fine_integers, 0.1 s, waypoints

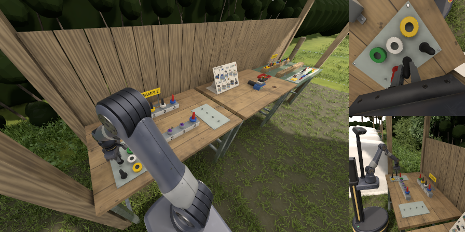R 472 194 943, 0 0 -100, -91 41 0, 18. Base. Camera 11 109 1578, 62 -41 -67, -55 -84 0
47158,19395,94310,17081,-26329,-14,1805,0,0,0

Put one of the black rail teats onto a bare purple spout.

48068,11638,98310,20099,-24123,-24,1612,-20,-50,2
